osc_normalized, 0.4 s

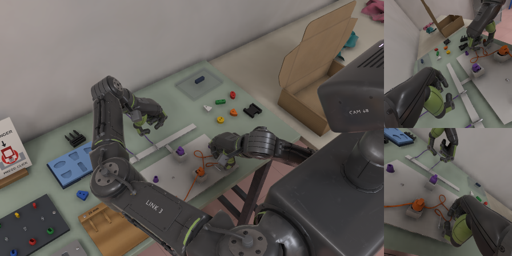R 382 -85 11, 5 3 -100, 99 -13 4, 5, tips 17 32 106, 18 61 108, 7 44 74, -10 40 66, -21 39 60. L 565 31 56, -12 -3 -99, 1 100 -3, 6, tips 17 -32 107, 18 -63 108, 6 -43 74, -10 -40 66, -21 -39 59. Base. Camera -49 461 901, 48 -47 -74, -63 -77 8

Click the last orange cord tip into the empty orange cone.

[-0.008, 0.004, -0.021, 0.000, 0.000, 0.000, 0.89, 0.000, 0.000, 0.000, 0.000, 0.000, 0.000, 0.000, 0.000, 0.000, 0.000, 0.000, 0.000, 0.000, 0.000, 0.000, 0.000, 0.000, 0.000, 0.000, 0.000, 0.000, 0.86, 0.000, 0.000, 0.000, 0.000, 0.000, 0.000, 0.000, 0.000, 0.000, 0.000, 0.000, 0.000, 0.000, 0.000, 0.000, 0.000, 0.000, 0.000]
